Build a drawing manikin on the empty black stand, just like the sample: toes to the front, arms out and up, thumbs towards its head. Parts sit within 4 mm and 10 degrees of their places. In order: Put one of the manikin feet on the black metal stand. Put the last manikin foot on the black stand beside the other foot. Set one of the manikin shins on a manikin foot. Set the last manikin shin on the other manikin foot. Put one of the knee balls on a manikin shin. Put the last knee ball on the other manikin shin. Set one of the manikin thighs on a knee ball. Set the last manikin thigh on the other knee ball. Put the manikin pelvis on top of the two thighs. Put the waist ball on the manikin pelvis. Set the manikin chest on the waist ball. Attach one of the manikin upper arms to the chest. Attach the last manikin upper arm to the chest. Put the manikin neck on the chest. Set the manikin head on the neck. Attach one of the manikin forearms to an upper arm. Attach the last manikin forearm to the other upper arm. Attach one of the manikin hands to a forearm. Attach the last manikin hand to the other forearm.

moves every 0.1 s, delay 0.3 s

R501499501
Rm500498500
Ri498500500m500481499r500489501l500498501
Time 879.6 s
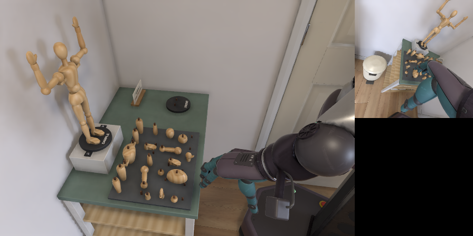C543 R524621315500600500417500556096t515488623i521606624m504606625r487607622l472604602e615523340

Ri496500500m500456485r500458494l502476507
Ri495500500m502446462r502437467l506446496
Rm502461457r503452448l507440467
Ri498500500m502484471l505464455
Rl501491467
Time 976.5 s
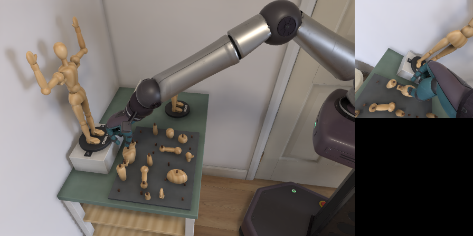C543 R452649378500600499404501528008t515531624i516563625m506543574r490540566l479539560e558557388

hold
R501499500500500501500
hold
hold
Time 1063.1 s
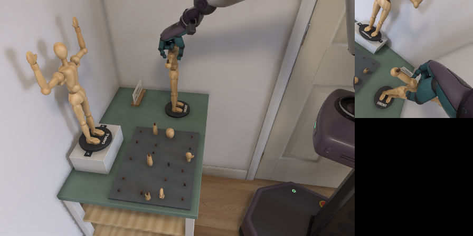C543 R494611456501599515403498523024t515520625i515574625m506544574r490540566l479539560e594524410

R499477489
R497480476499500500500t500507500i500495500
R493492461t500503500i500498500
R491504450498501500500t500507499i500494499m500500499r500500499l500500499
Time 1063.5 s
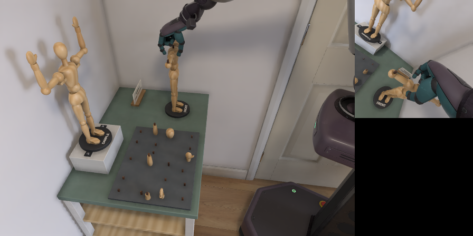C543 R493606455501599515403498523024t515520625i515574625m506544574r490540566l479539560e595522410

R489514444498501500500t500505500i500496500m499500500r500500501l499500500
R489519443498501500500m500500501l500500501
R489521444498501500500t500503500i500497500m500500501r500500501l500500501
R490524445498501500500t500503500i500496500
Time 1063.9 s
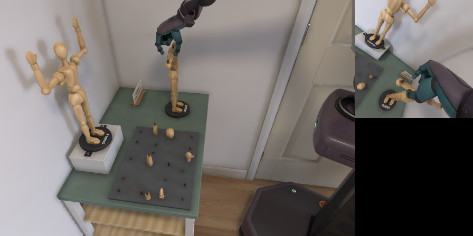C543 R491603443501599514403498523017t515525624i515570625m506544574r490540566l479539559e596520403

R490526446498501501500i500496500
R491527447498501501500i500499500r500500499l500500499
R491528448498501501500t500506498i500495498m500500498r500500498l500500498
R491529449498501500500t500502499i500498499m500500499r500500499l501500500
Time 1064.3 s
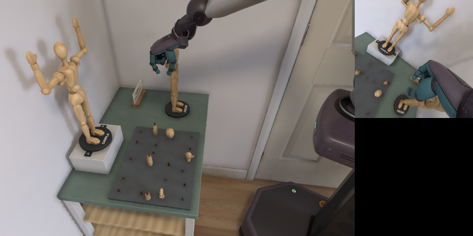C543 R486610422501599511403498524010t515530624i516566625m506543574r490540567l479539560e591521393

R490530449498501500500t500505499i500495499m500500498r500500499l501500499
R490531449498501500500t500505499i500495499m500500497r500500497l501500497
R491533450498501501500m500500497l501500497
R491534451497501501500t499494502i499504502m500500502r500500502l500500502
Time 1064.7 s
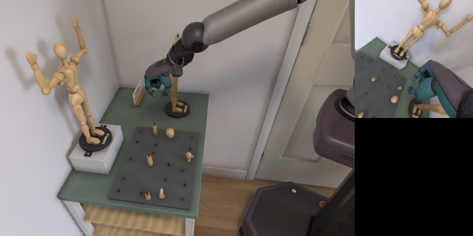C543 R483621403501600509403499526003t515534623i516561624m506543573r490540565l479539559e585524382

R491534451t499493502m500500502r500500502l500500502
R491535452498501500500t500494501m500500502r500500502
R492538454498501500500i500501500m500500502r500500501l500500501
R492540455498501501500
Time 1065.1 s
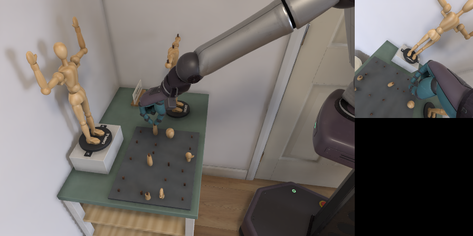C543 R479633385501600506404499527000t515537623i516559624m506543571r490540563l479539557e579531370

R493542458498501501500
R493543460498501501500
R494543467498501501500
R496542474498501501500
